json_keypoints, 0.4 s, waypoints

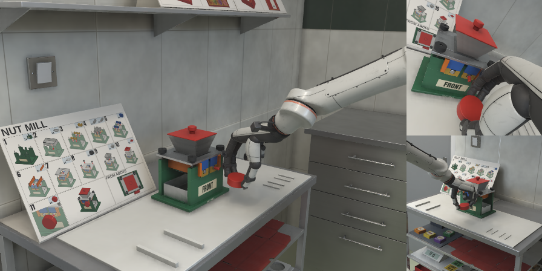R 620 80 101, 19 8 -98, 96 -24 17, 49, tips 22 32 176, 34 102 178, 8 103 178, -14 58 84, -31 58 76. Base. Camera -101 922 530, 69 -67 -27, -69 -72 2
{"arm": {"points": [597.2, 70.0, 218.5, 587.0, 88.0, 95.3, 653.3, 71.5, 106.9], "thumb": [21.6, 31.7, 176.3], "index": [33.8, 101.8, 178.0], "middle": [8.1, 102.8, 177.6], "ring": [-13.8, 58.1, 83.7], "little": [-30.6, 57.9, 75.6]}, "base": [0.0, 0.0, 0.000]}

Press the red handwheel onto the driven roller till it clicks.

{"arm": {"points": [571.1, 86.2, 256.0, 587.3, 76.7, 134.3, 638.4, 82.8, 152.9], "thumb": [23.9, 62.2, 168.4], "index": [31.9, 85.6, 173.9], "middle": [7.9, 87.6, 172.9], "ring": [-14.8, 59.3, 80.2], "little": [-30.3, 58.8, 73.0]}, "base": [0.1, 0.0, 0.000]}
